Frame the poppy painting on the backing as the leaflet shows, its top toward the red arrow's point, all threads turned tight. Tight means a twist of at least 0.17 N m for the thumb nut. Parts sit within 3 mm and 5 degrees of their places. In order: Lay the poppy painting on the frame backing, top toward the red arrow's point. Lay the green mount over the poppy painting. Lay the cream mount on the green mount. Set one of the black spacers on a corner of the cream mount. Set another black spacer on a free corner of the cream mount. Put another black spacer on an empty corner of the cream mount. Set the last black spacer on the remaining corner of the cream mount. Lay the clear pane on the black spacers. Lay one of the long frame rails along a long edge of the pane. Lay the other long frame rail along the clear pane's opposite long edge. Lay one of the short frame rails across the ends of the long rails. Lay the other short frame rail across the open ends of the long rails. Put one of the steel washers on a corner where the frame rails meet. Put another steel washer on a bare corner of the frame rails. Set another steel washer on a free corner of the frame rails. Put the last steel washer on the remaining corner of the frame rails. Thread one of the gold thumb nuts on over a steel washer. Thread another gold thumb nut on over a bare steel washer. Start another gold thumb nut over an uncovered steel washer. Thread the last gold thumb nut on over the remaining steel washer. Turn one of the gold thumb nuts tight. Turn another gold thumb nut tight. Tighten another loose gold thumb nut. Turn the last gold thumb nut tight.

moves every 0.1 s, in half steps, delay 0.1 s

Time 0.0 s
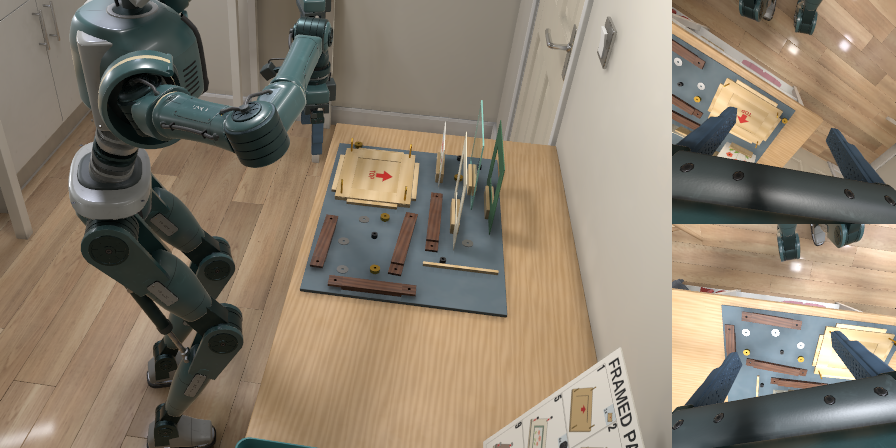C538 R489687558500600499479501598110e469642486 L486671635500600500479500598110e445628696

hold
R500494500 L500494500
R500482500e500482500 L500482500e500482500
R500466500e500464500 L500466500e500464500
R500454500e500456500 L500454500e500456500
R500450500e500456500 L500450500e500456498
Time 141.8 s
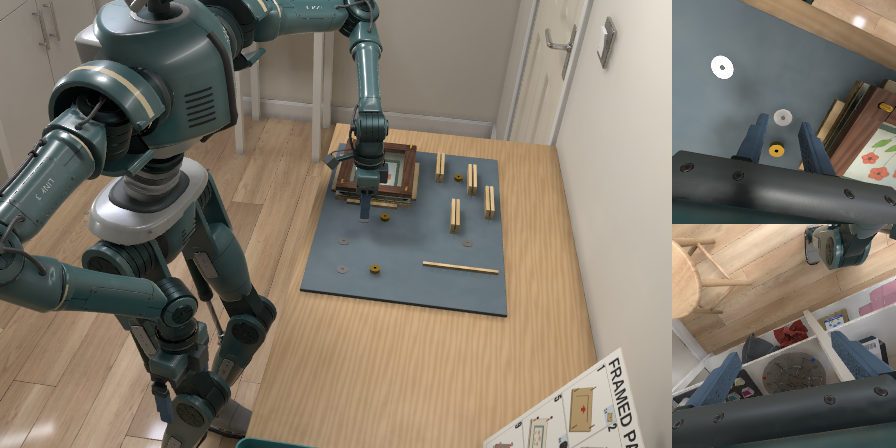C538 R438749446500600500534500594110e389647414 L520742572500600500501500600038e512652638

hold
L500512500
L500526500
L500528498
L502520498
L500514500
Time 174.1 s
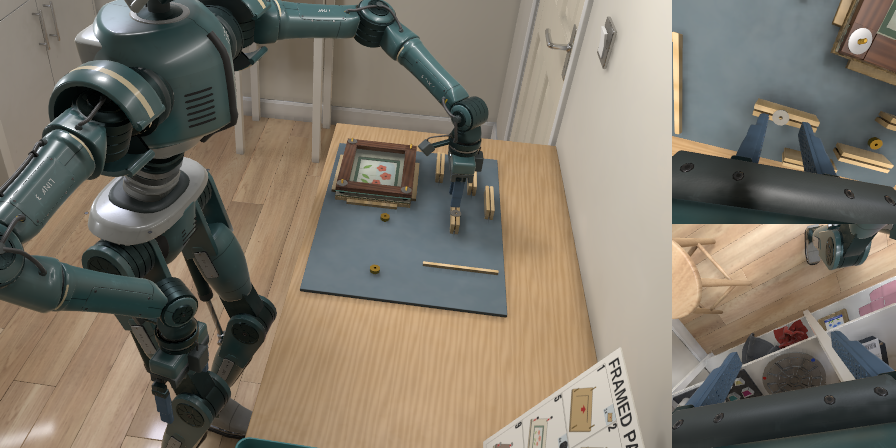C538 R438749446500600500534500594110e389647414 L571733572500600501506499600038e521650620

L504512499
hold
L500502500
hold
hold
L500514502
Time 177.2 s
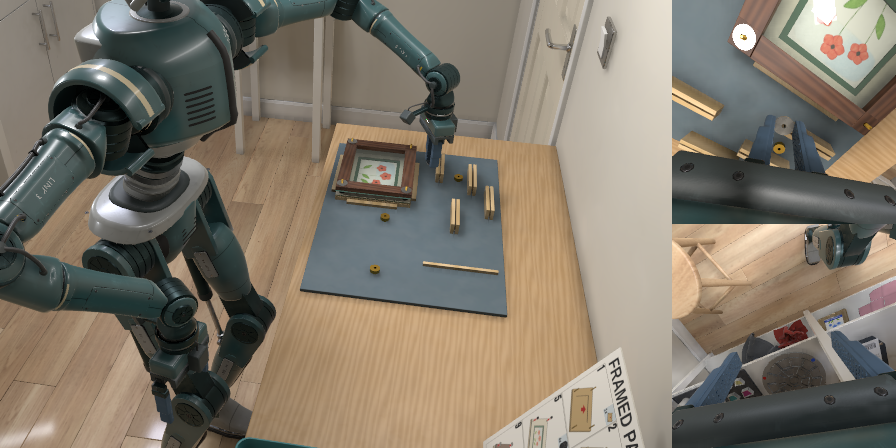C538 R438749446500600500534500594110e389646414 L560731612501600500476500597022e505646648

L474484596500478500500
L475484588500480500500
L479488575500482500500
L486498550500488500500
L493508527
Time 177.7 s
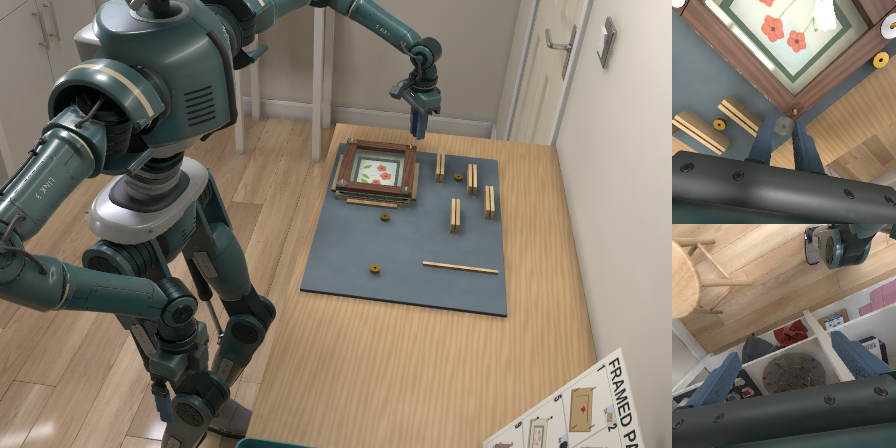C538 R438749446500600500534500594110e389646414 L553727635501600500458500591021e490644661

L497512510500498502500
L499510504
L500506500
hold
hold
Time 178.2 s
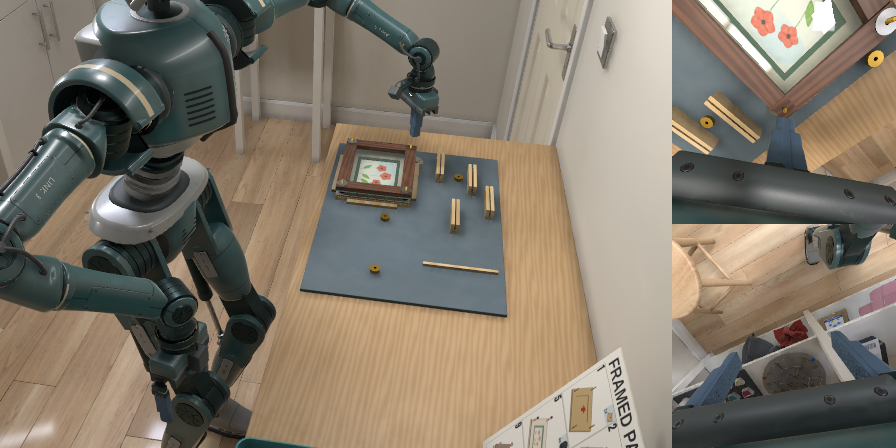C538 R438749446500600500534500594110e389646414 L553729637500600500457500590000e488644662

L510502497500514500500
L520504496500530500500
L526508495500544500500
L529512492502550500500
L523526493502540500500
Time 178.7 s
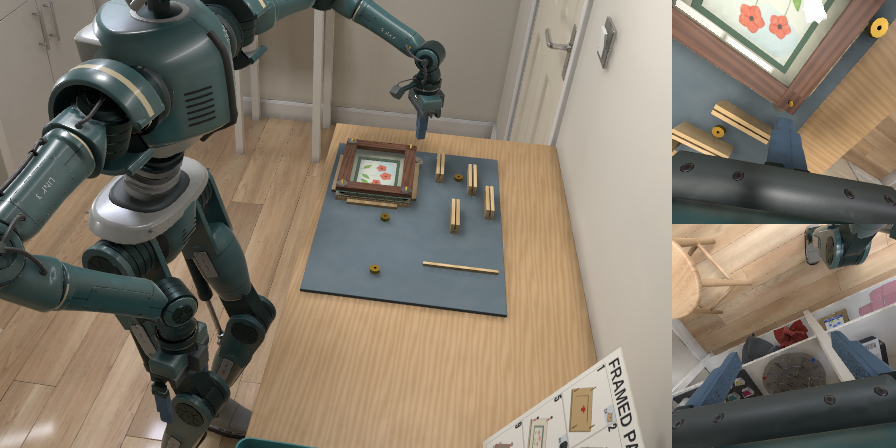C538 R438749446500600500534500594110e389646414 L557730636500600500481500598000e492645660

L514542496500524500500
L506550499500510500500
L502550500
L500538500
L500526500
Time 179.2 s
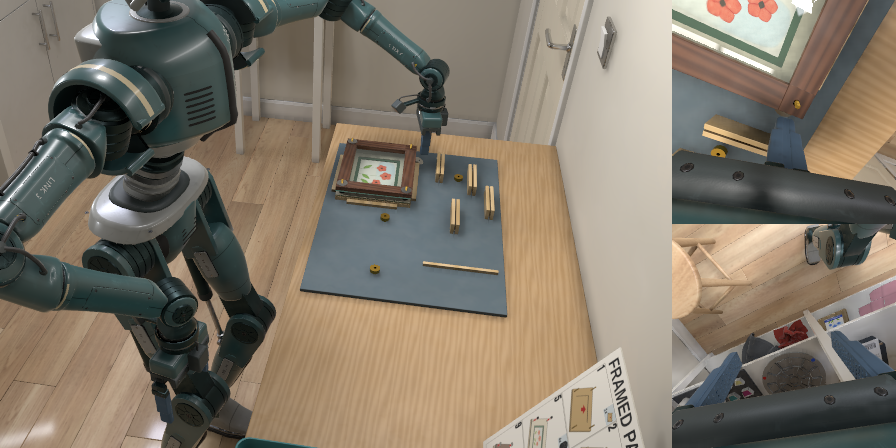C538 R438749446500600500534500594110e389646414 L560742636500600501497499600000e498649655

L500516500
L500512500
L502508500
L502506500
L504506499
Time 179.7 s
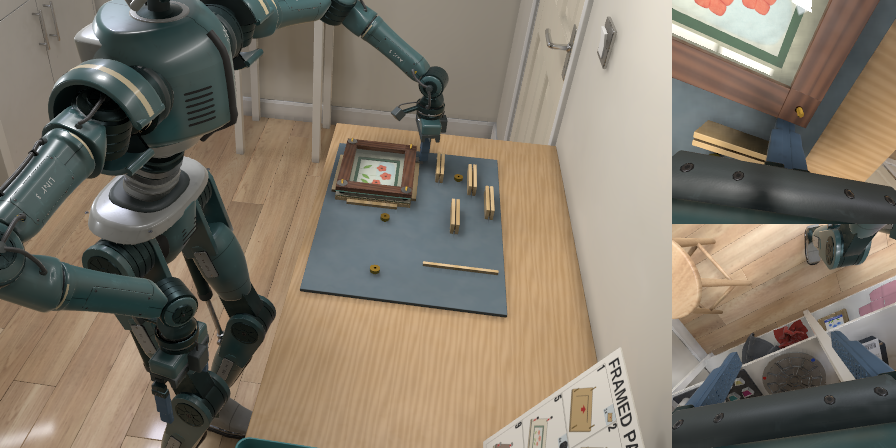C538 R438749446500600500534500594110e389646414 L560746635500600501497499600000e499651653

L504506499
L504508499
L504508499
L506508499
L508506499
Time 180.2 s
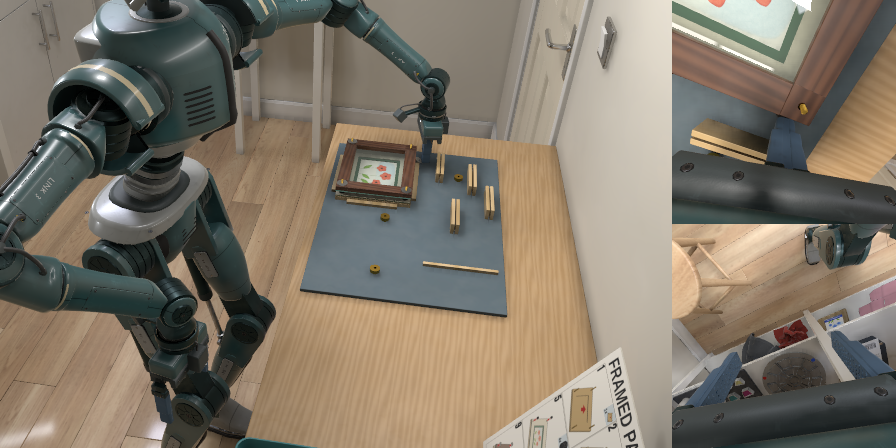C538 R438749446500600500534500594110e389646414 L562747635500600501496499600000e501652651

L510504499
L512502498
L510500499
L506498497
L504490499
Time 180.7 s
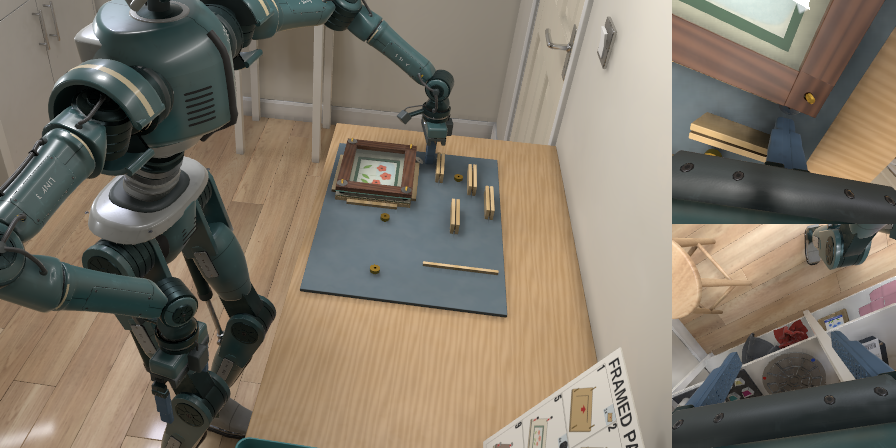C538 R438749446500600500534500594110e389646414 L564748635500600501497499600000e502653650

L500480500500500498536
L494476499500496498500
L488478498500492500500
L488482500500492502500
L490488499500494502500
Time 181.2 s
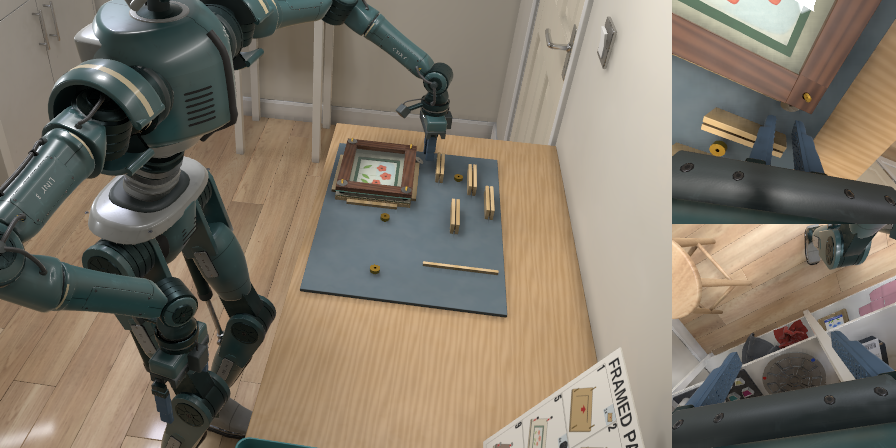C538 R438749446500600500534500594110e389646414 L562742635500600501493499600025e500650652

L494496501500496500500
L498502500
L500504500
hold
hold
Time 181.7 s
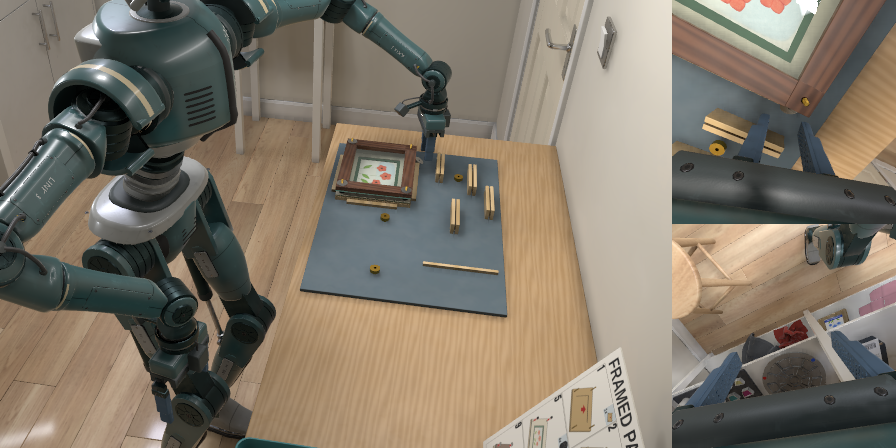C538 R438749446500600500534500594110e389646414 L561742635500600501490499600036e499650653

hold
L498508502500490500500
L497516506500482500500
L497518506500484500500
L496516502500490500500e505498495
L496514501
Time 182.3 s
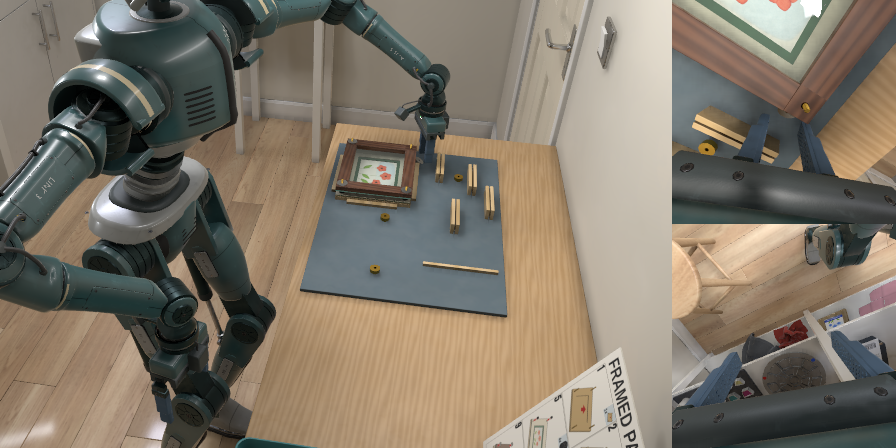C538 R438749446500600500534500594110e389646414 L561745636500600501480499598036e500650653

L496512501
L494510501
L496504499
L496502499
L496500501
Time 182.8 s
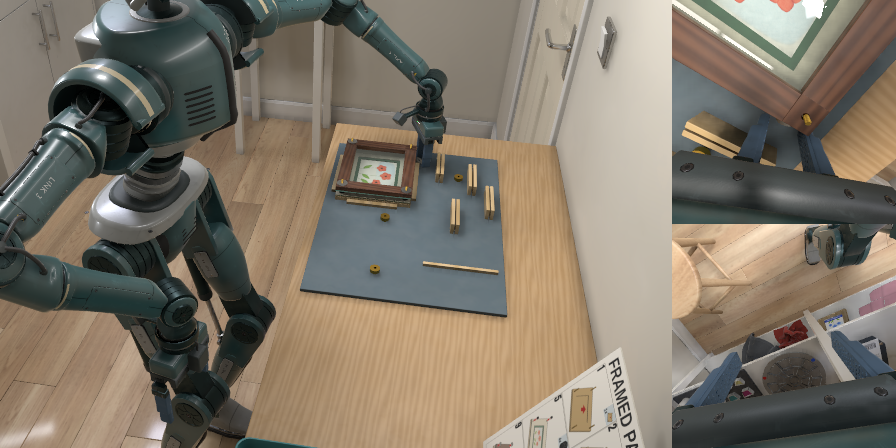C538 R438749446500600500534500594110e389646413 L560747635500600501479499598036e500650653

L496500501
hold
hold
L500500500498500500484
hold
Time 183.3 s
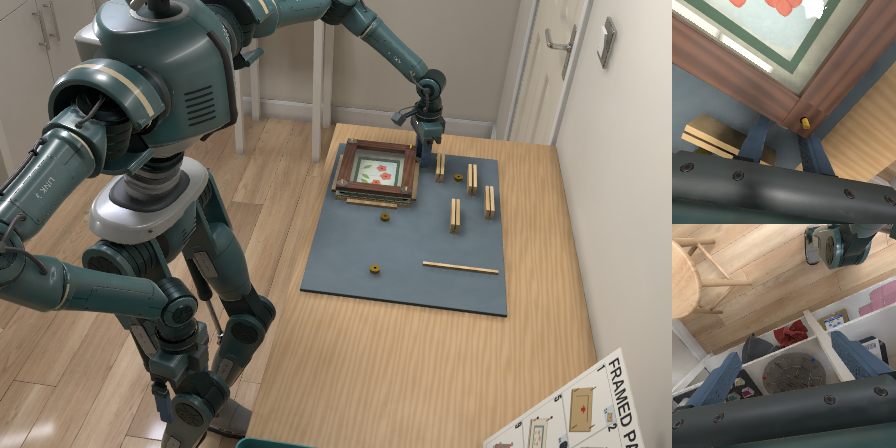C538 R438749446500600500534500594110e389646413 L559748635500600501479499598035e499650653

hold
hold
hold
L504500501502500500495
L510498503
L513498504
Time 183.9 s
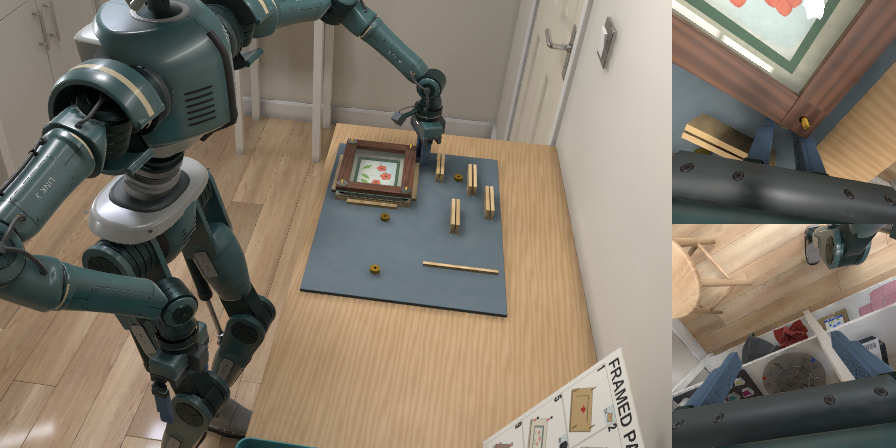C538 R438749446500600500534500594110e389646413 L559748636500600501479499598024e500651653

L511500507
L509502509
L509500511
L507500509
L505500507500500500510
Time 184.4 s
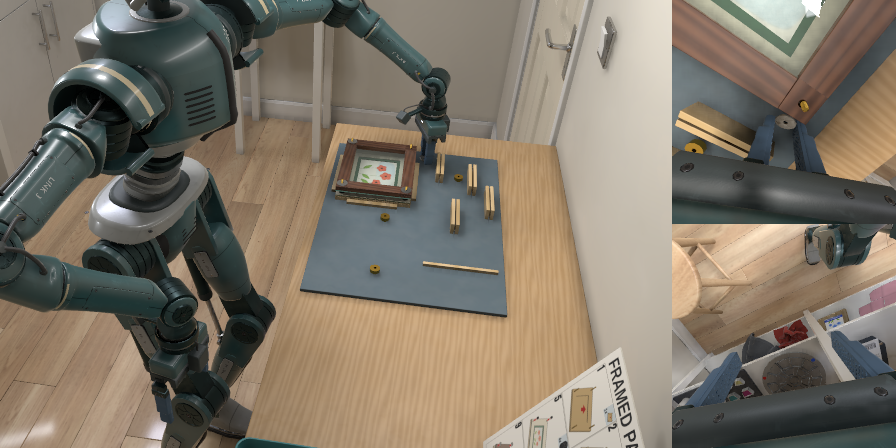C538 R438749446500600500534500594110e389646413 L562747638500600501479499598024e501651651

hold
hold
hold
hold
L496500501
L494498499
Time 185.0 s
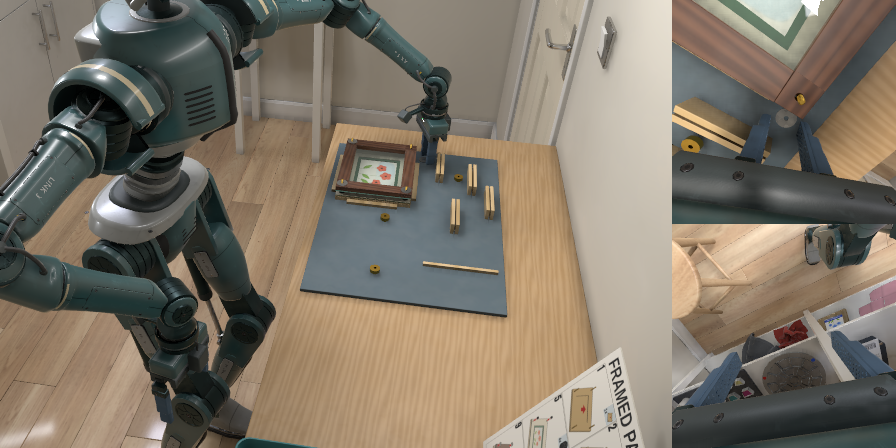C538 R438749446500600500534500594110e389646413 L563747638500600501479499598034e501652651

L492496499
L492496497
L494496499
L496498499
hold
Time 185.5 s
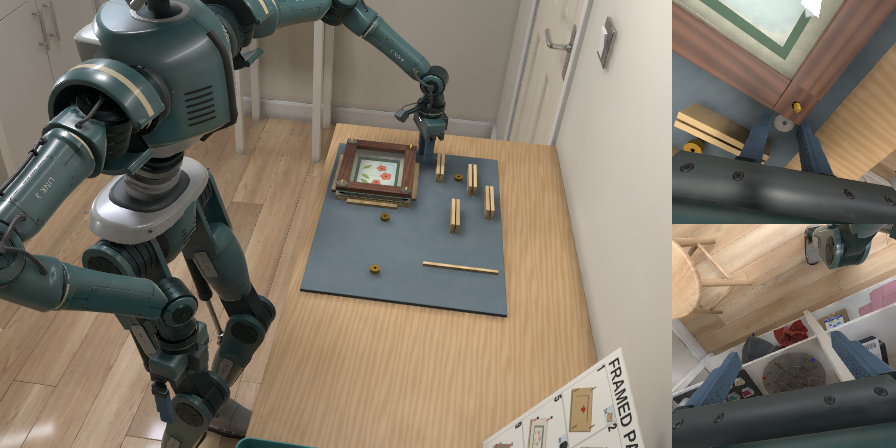C538 R438749446500600500534500594110e389646413 L561746638500600501479499598034e500651653

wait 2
L500502500
L500506500
L500508500
L500508502
L498506500
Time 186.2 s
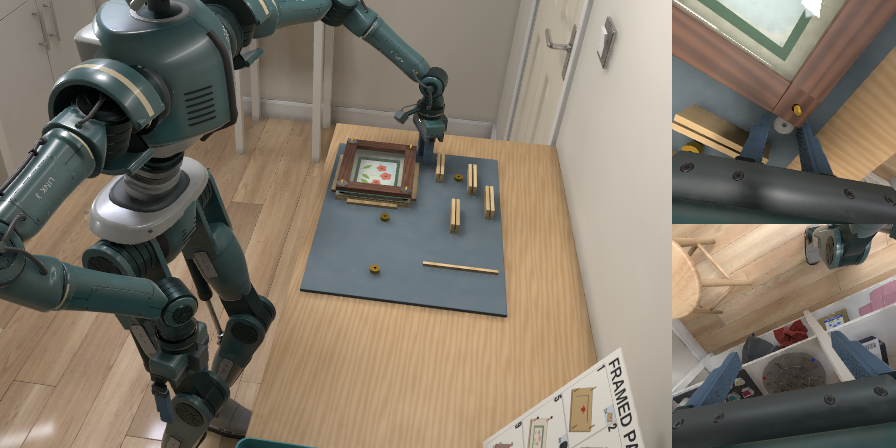C538 R438749446500600500534500594110e389646413 L561748638500600501479499598034e500651652

L498506500
hold
L498506500498500502488
hold
hold
hold
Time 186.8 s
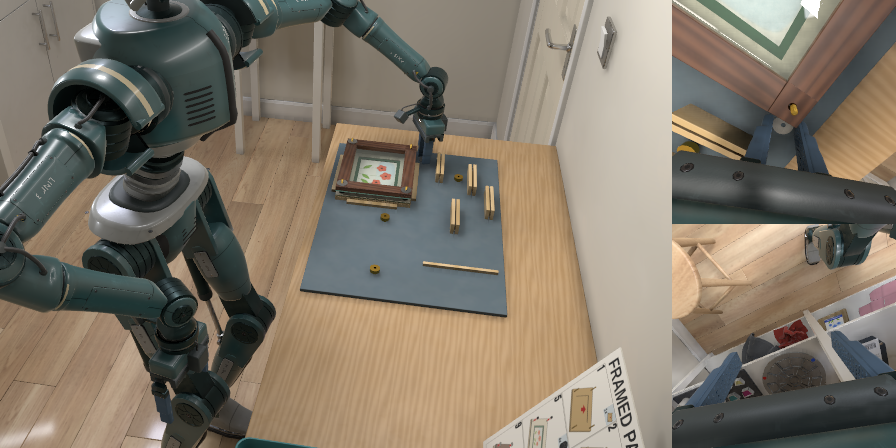C538 R438749446500600500534500594110e390646414 L560748639500600501479499598023e500651652

L500506498500500500497
L500506498
hold
hold
L500492498
L500476498
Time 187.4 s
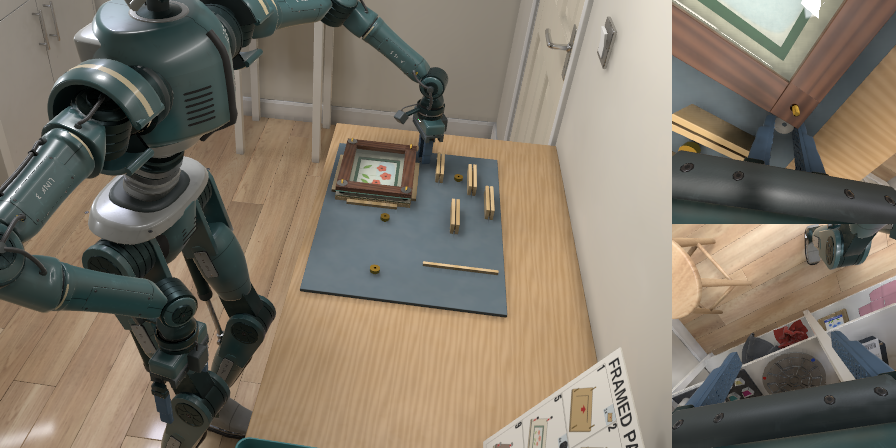C538 R438749446500600500534500594110e390646413 L560748638500600501479499598023e500651652

L500456500
L498442500
L494440499
L488444498498502500500
L477454495
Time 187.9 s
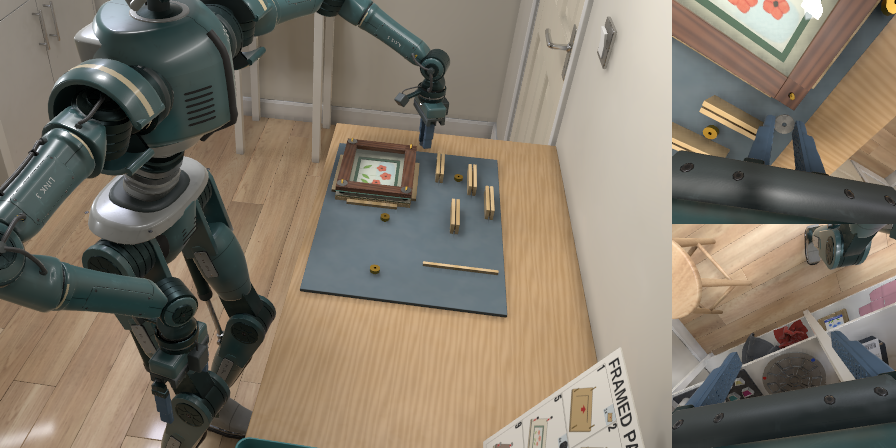C538 R438749446500600500534500594110e389646413 L560734638500600501479499598023e496647656

L467468494
L471484496
L481496496
L492506497
L498510500
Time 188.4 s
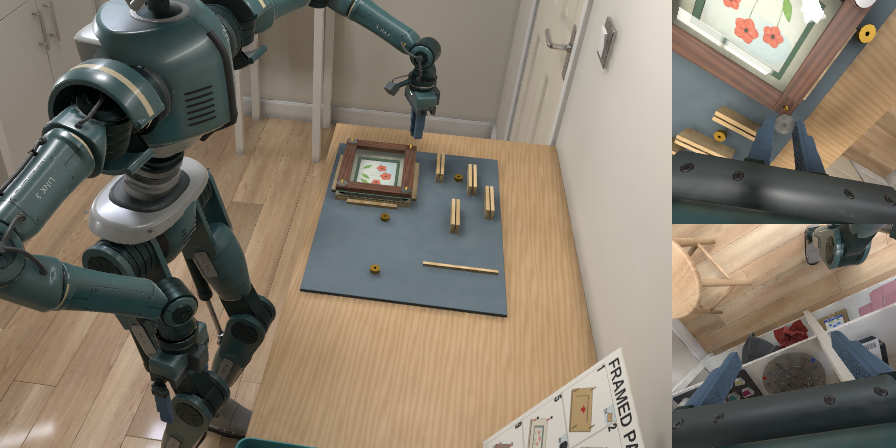C538 R438749446500600500534500594110e389646413 L553728637500600500480500598023e489644662

hold
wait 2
L498502500
L496506501
L496508501
L496510499
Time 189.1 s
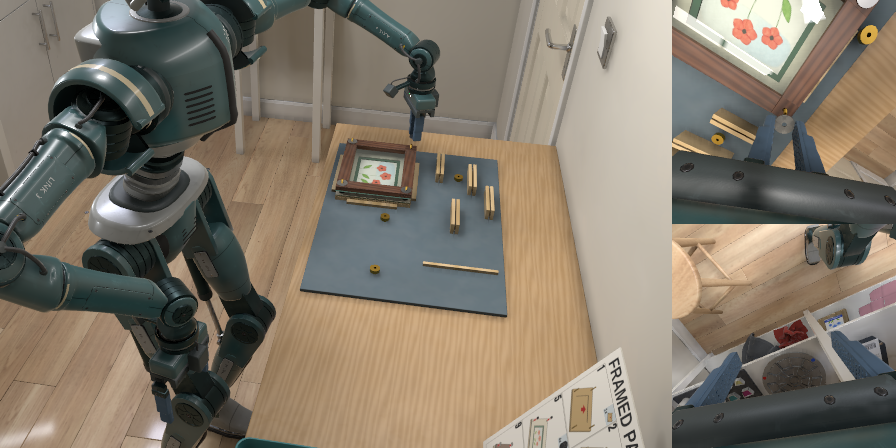C538 R438749446500600500534500594110e389646413 L553730637500600500480500598023e489645662

L496510499502500500500
L496510501
L496510501
L498510500
L500510500
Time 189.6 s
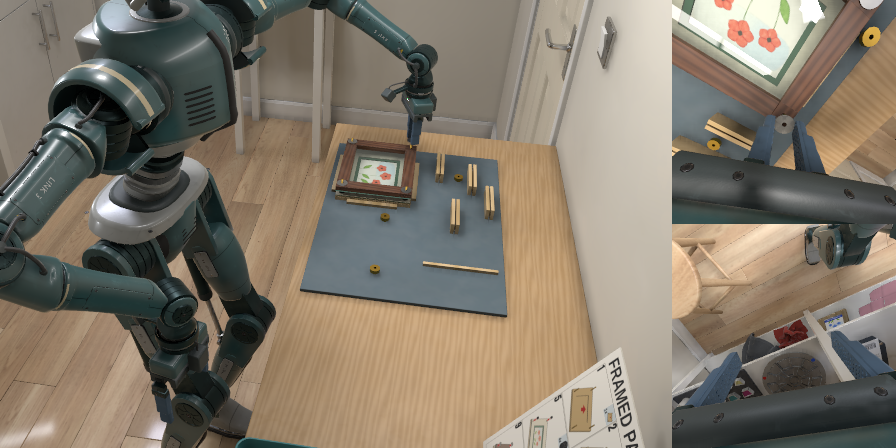C538 R438749446500600500534500594110e389646413 L552733637500600501480499598023e489645662

L502510498
L502512498
L500512500
L500510500
L500510500
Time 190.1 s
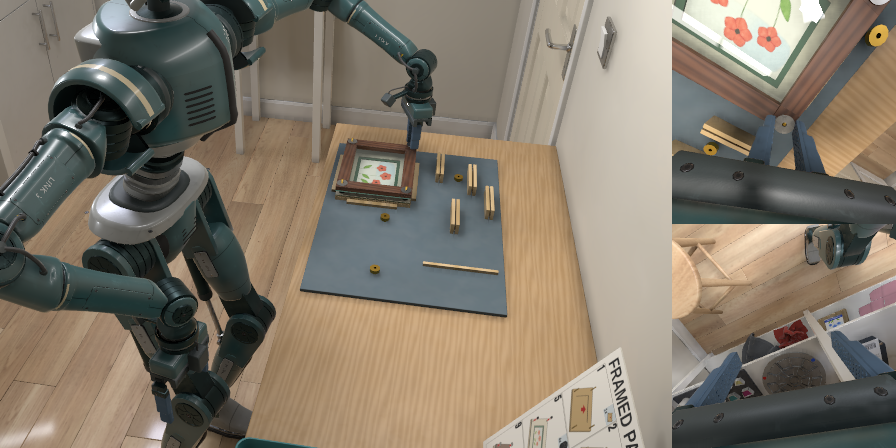C538 R438749446500600500534500594110e389646413 L552736637500600501480499598023e490646661

L500510500
L500506500
L500504500
hold
hold
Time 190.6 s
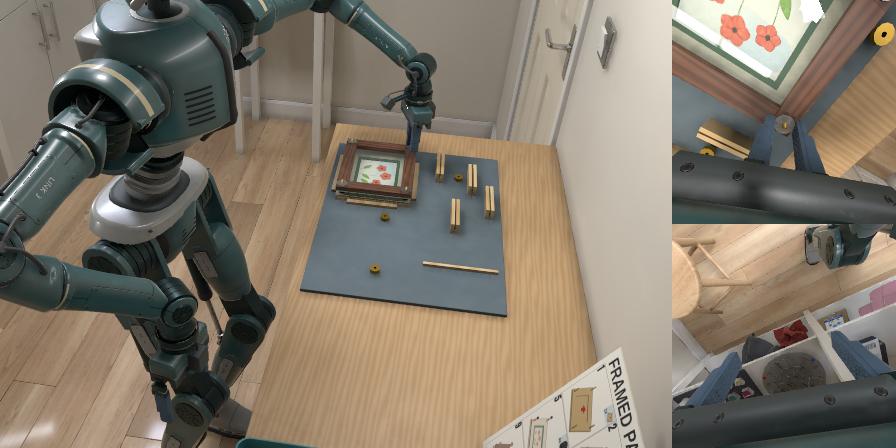C538 R438749446500600500534500594110e389646413 L552738637500600501480499598023e491646660

L500502500500498500509
hold
hold
hold
L500492502500498500500
L502476500500492500500
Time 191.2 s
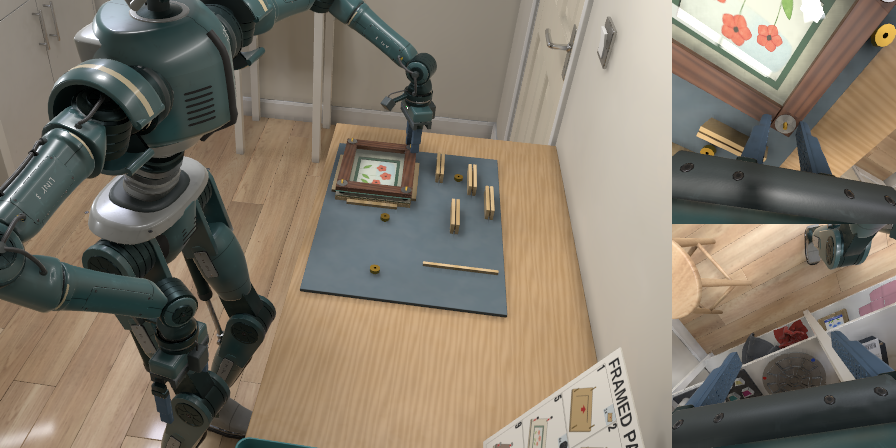C538 R438749446500600500534500594110e389646413 L552738636500600501479499598032e491646660

L507468495500482500503
L511472491500468500500
L518480486500450500500
L526486481500430500500e524494485
L531494476500414500500
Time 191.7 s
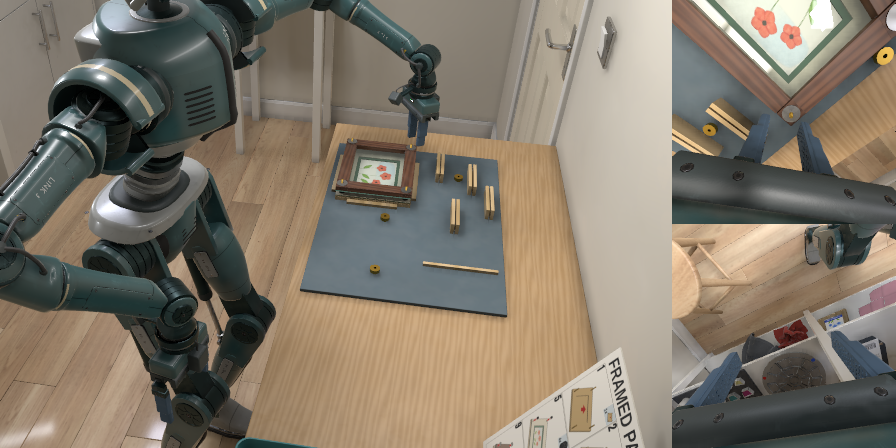C538 R438749446500600500534500594110e389646413 L554731635500600501455499589035e491645660

L535500475500404500500
L535506473498400500500
L535506473498400500500
L535506473500400500500
L535506473500400500500
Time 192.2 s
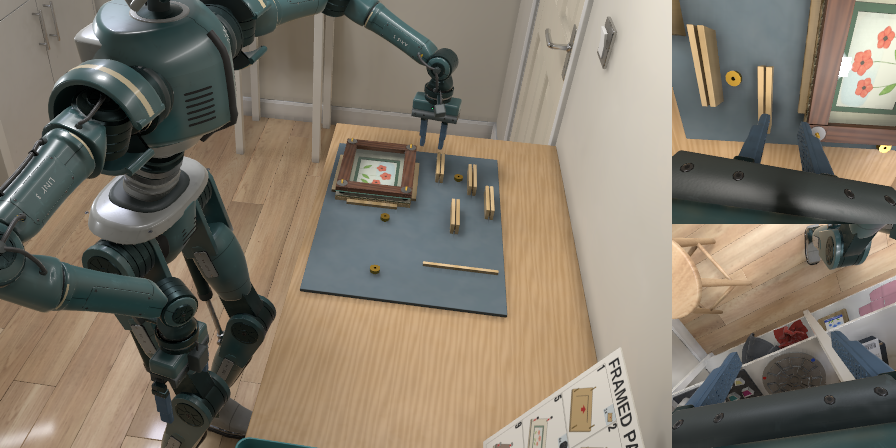C538 R438749446500600500534500594110e389646414 L564731628500600500402500521035e500646653

L535506475500398500500e532502466
L535506475500400500500
L537504473500400500500
L535506473500400500500
L533508476500404500500
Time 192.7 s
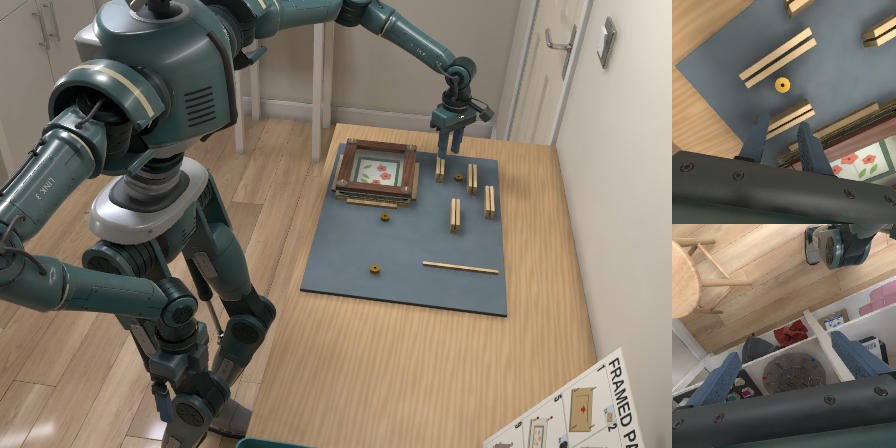C538 R438749446500600500534500594110e389647414 L574733621500600500427500432035e509648643

L531512478500412500500
L522520483500434500500
L511530493500468500500
L504528499500490500500
L500520500
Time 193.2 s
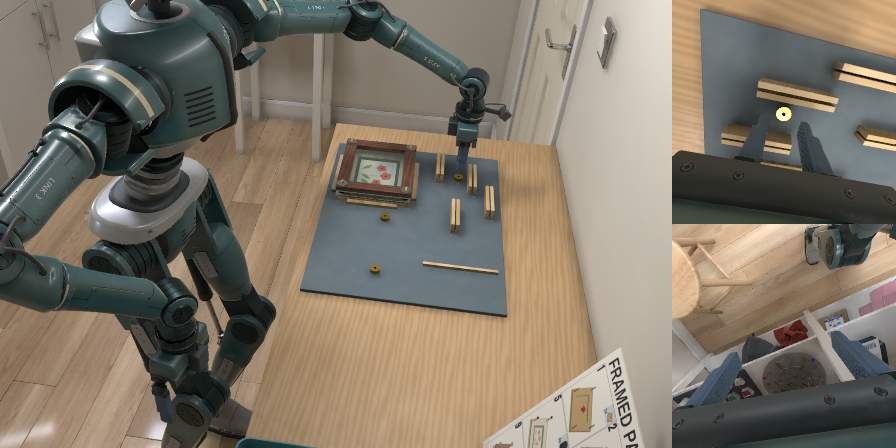C538 R438749446500600500534500594110e389647414 L580738616500600500486500401035e514652634

L500510500
hold
hold
L500500500
hold
L500508500
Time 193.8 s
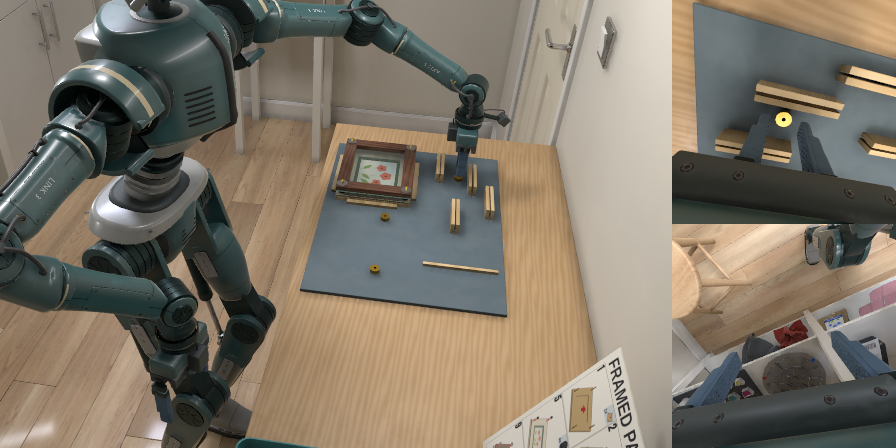C538 R438749446500600500534500594110e389647414 L580741616500600500486500401035e515654632

L500520500
L500528500
L500526502
L500518500
L500510500
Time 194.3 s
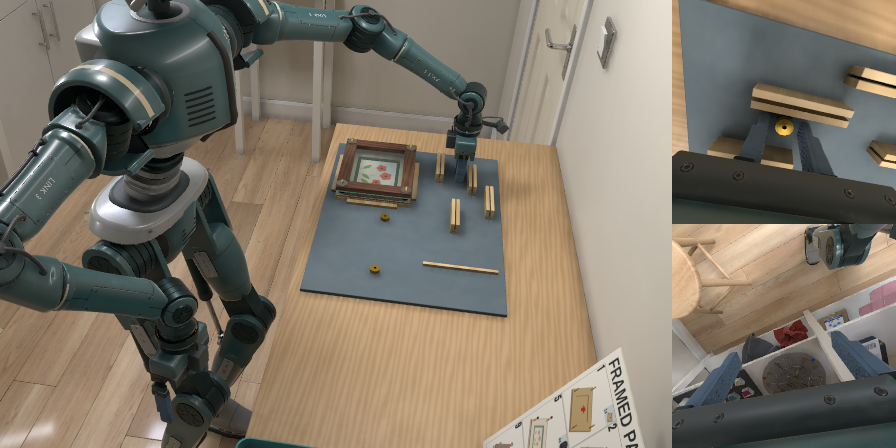C538 R438749446500600500534500594110e389647414 L580746616500600500486500401035e515657630

L500506500502500498465
hold
L500500500500500500500
hold
hold
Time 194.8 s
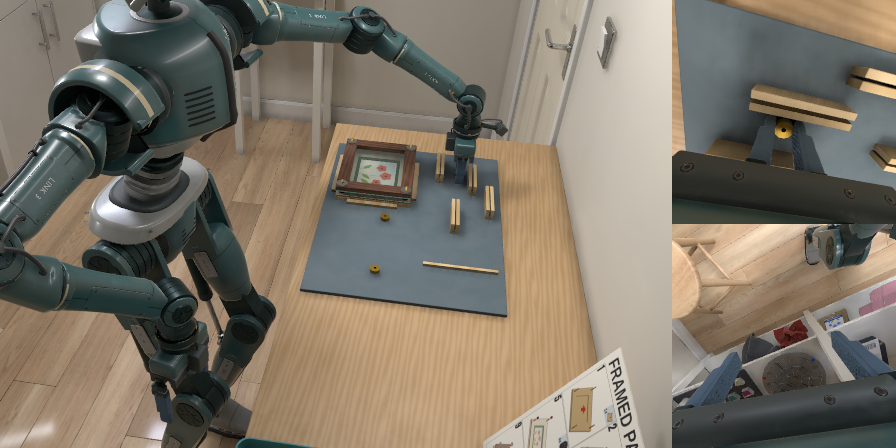C538 R438749446500600500534500594110e389647414 L580747616500600501486501401021e515658630

hold
L498490502500498500500
L496472502500494500500
L487460508500480500500
L476456515500460500500
L463458527500438500500e475462554
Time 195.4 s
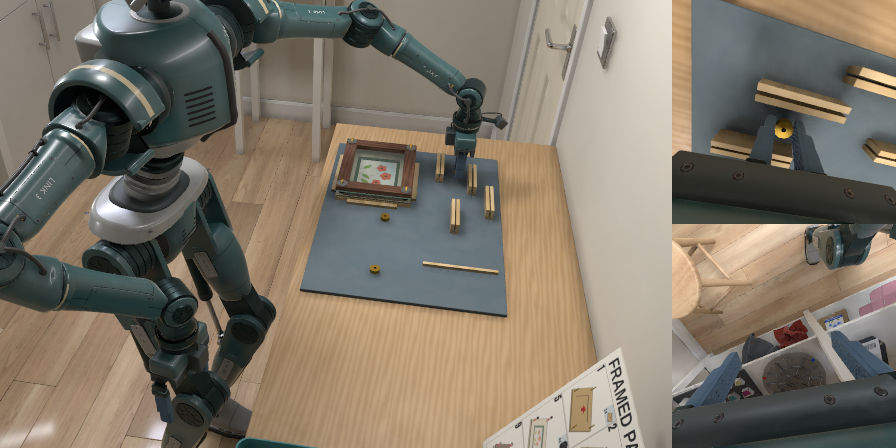C538 R438749446500600500534500594110e389647414 L579742616500600501493501400021e514654634

L452464534498418502500e463462559
L444470537498404502500
L442470538498400502500
L443470540498400500500
L444470539500400500500
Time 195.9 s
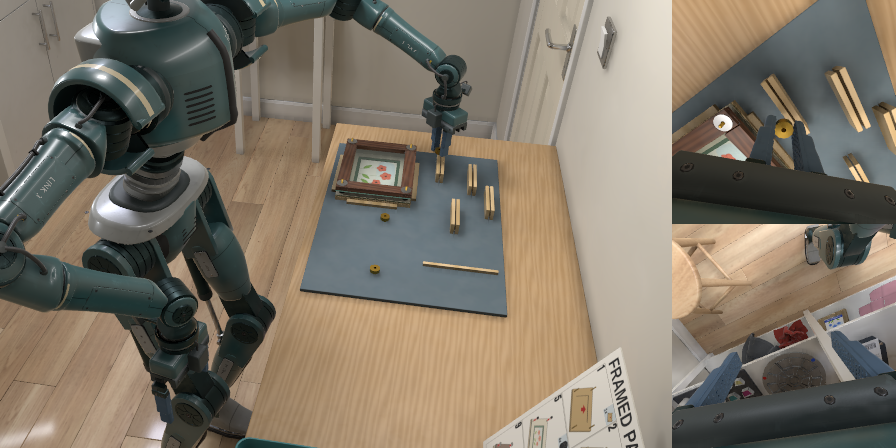C538 R438749446500600500534500594110e390646413 L566732625500600500566500425021e503645650

L448472537500404502500
L452476532498416502500
L465488525498436502500
L480506515500462500500
L491518505500484500500
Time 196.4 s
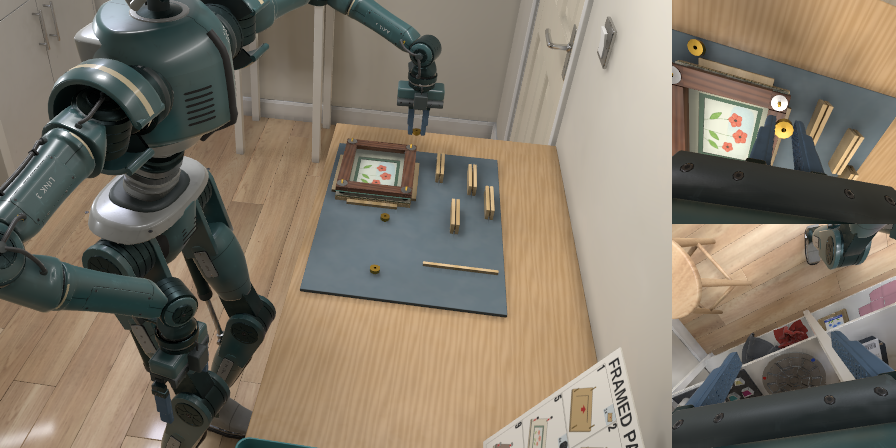C538 R438749446500600500534500594110e390646413 L553726635501600500600499496021e488643662

L498518500
L500512500
hold
hold
hold
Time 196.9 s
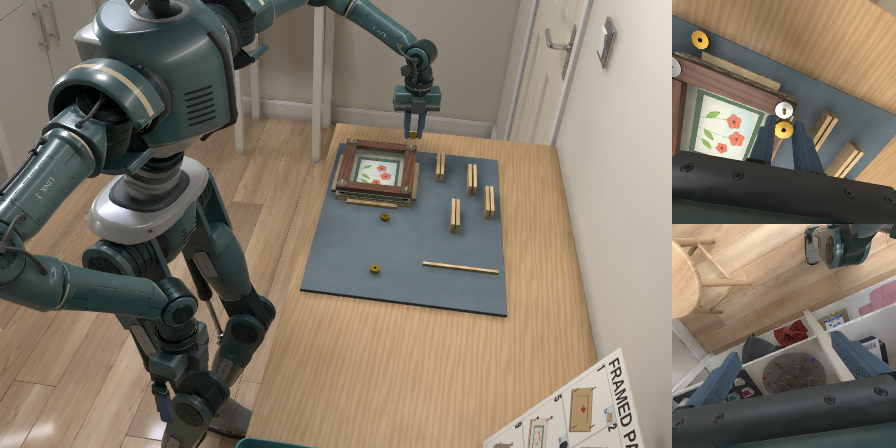C538 R438749446500600500534500594110e390646413 L551729635501600500600499503021e488643662

L500502500
L500504502502500502500
L501508506
L501508506
L499508504
L499508504
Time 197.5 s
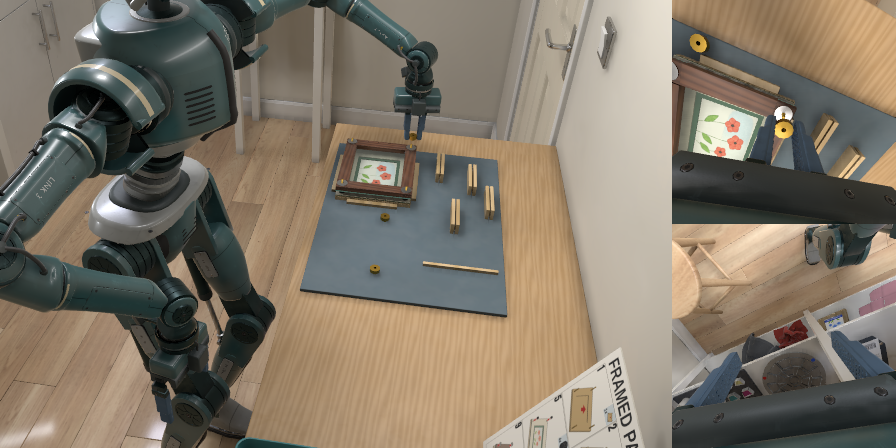C538 R438749446500600500534500594110e390646413 L551731636500600501600500503021e489644662

L500510502
L500510500
L500510500
L500510500
L500510500
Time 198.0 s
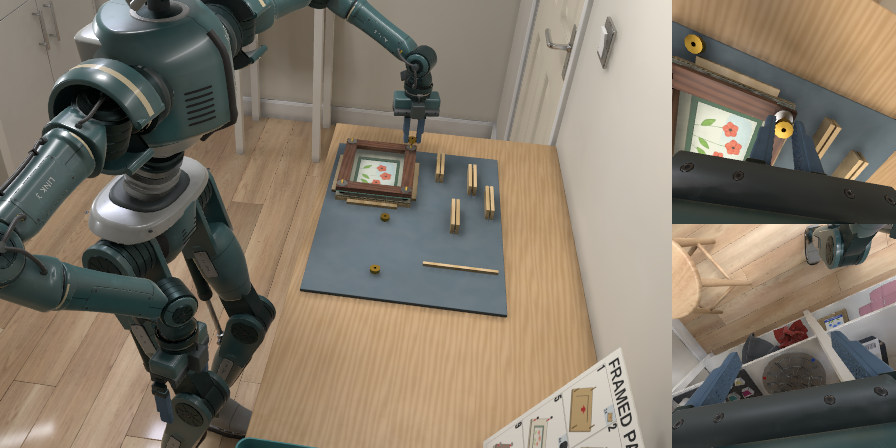C538 R438749446500600500534500594110e390646413 L551734637500600501600500503021e489644661

L500508500
L500508500
L500510500
L500510500
L500506500
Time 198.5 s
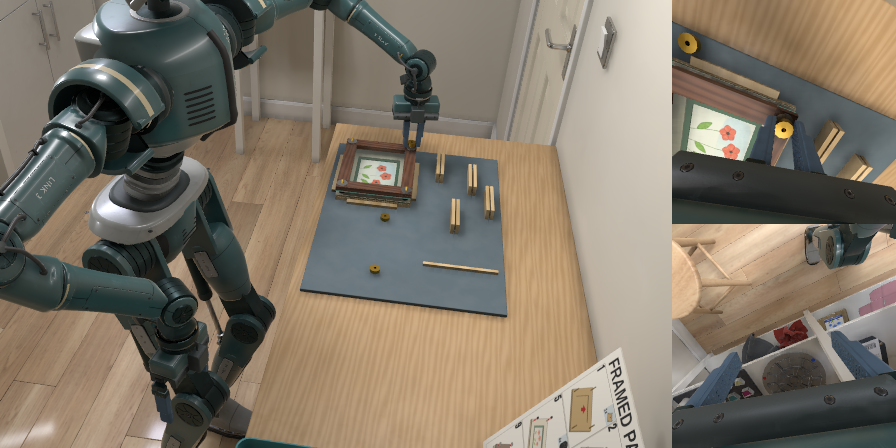C538 R438749446500600500534500594110e390646413 L551736637500600501600500503021e490645661

L500506500
hold
L500500500
hold
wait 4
L500502500500508500500
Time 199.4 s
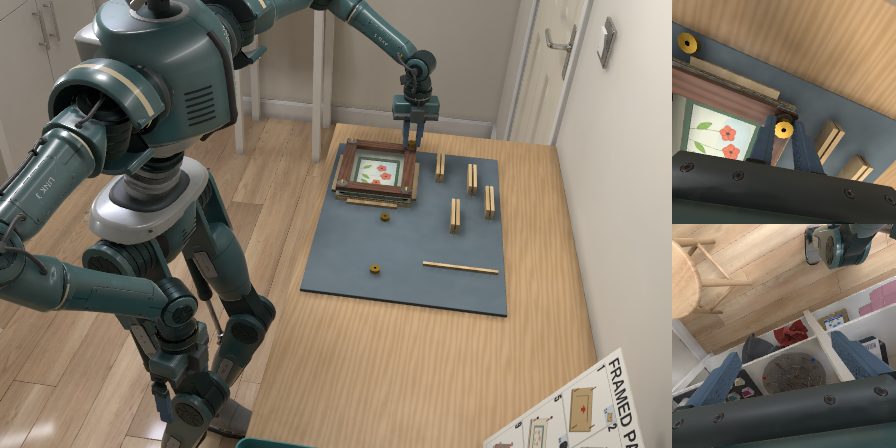C538 R438749446500600500534500594110e390646413 L551736637500600501600500503021e490645661

L500502500500546500500
L500504500500586500500
L500504500500604500500
L500504500500608500500
L500504500500608500500
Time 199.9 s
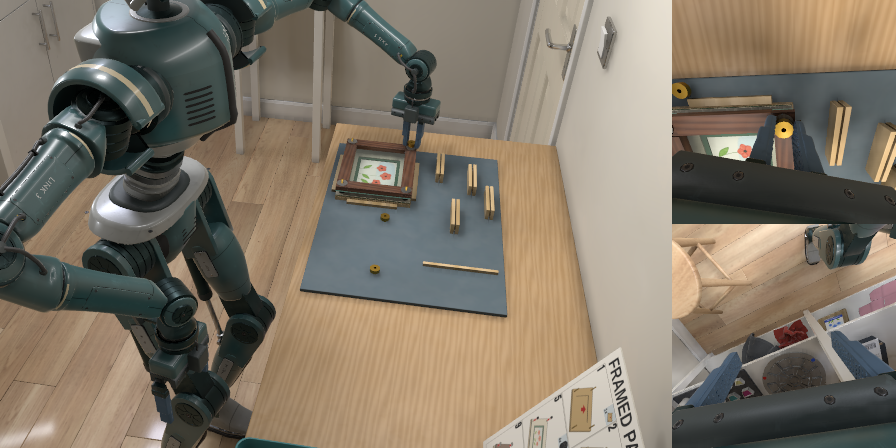C538 R438749446500600500534500594110e390646413 L551736637500600501587501451021e490645661

L500504500500608500500
L500504502500610500500
L498504502500610500500e502498500
L498502502500608500500
L498502502500608500500
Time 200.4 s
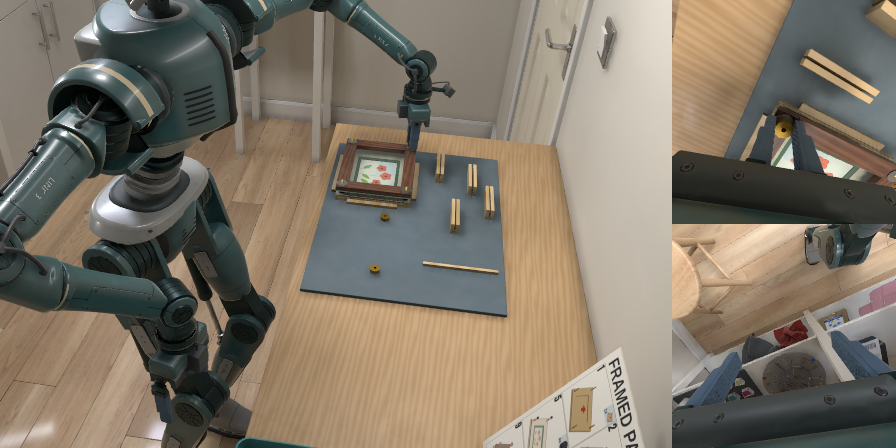C538 R438749446500600500534500594110e390646413 L552736636500600501501501400021e490646661

L498502502500608500500
L498502502500608500500
L499502504500608500500
L499502504500608500500e504494499
L501502504500608500500
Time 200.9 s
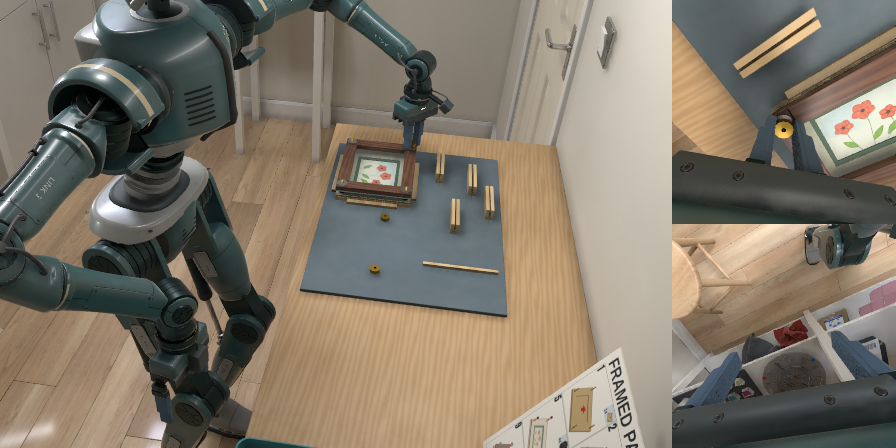C538 R438749446500600500534500594110e390646413 L551736636500600501415500447021e490646661

L501502504502608500500
L501502504502608500500
L501502504500608500500
L501502504500608500500
L502502504500608500500
